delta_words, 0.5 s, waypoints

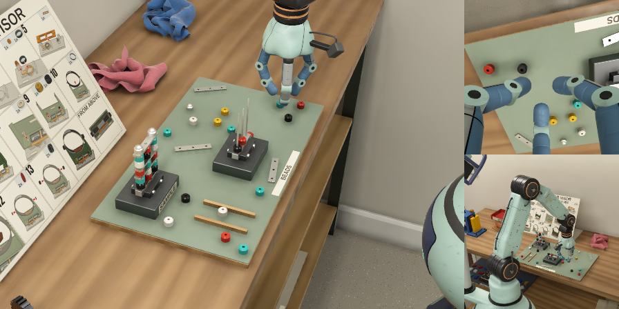R 122 720 1099, 1 100 -1, -88 0 -47, 27, tips 0 -21 147, 19 11 147, -19 10 147. Base. Camera 815, 2 62 78, 100 -4 0

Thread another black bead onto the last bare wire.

R right 16 down 48 away 24 ccw 5 open 1t500501499i500500500m500500499 B500500500
